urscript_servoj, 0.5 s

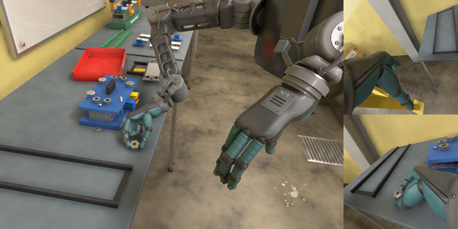R joints 71 53 -104 120 0 -60 158, 544 -123 13, 46 61 -65, 79 -61 -1, 14, tips 16 27 124, 16 65 125, 7 45 63, -10 43 56. L joints 59 56 -39 126 57 -98 51, 496 235 229, 0 0 -100, -100 0 0, 96, tips 15 12 123, 21 -106 124, 4 -106 125, -12 -107 122. Torso joints 261. Base. Camera 792 433 533, -46 -69 -56, -85 53 5
servoj([1.2328, 0.9309, -1.8157, 2.1031, 0.0043, -1.0386, 2.7531]) # right
rq_move(219) # right
set_thumb([0.016, 0.027, 0.124]) # right
set_index([0.016, 0.065, 0.125]) # right
set_middle([0.007, 0.045, 0.063]) # right
set_ring([-0.010, 0.043, 0.056]) # right
servoj([1.0306, 0.9808, -0.6860, 2.1968, 1.0020, -1.7135, 0.8957]) # left
rq_move(0) # left
set_thumb([0.015, 0.012, 0.123]) # left
set_index([0.021, -0.106, 0.124]) # left
set_middle([0.004, -0.106, 0.125]) # left
set_ring([-0.012, -0.107, 0.122]) # left
set_torso([0.261])
set_base([0.000, 0.000, 0.0000])

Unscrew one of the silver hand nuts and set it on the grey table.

servoj([1.2324, 0.9295, -1.8164, 2.1013, 0.0058, -1.0393, 2.7526]) # right
rq_move(187) # right
set_thumb([0.016, 0.017, 0.124]) # right
set_index([0.016, 0.076, 0.125]) # right
set_middle([0.007, 0.044, 0.068]) # right
set_ring([-0.010, 0.041, 0.060]) # right
set_base([0.000, 0.000, -0.0003])
